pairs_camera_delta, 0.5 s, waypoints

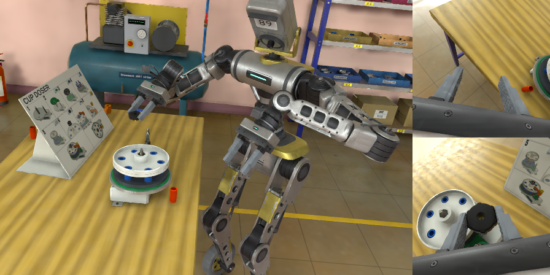R -239 -80 1337, -58 77 -27, -74 -36 57, 45. L 82 71 1058, -60 80 -6, -61 -40 69, 60. Base. Camera 761, 9 -89 -44

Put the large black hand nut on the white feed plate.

R: position x=+31 y=+67 z=-88 rotation rx=+0.6 ry=-8.1 rz=-4.0 grip=-10 | L: position x=+0 y=+0 z=+0 rotation rx=+0.0 ry=+0.0 rz=+0.1 | base forward=+0 left=+0 turn_left=+0.0
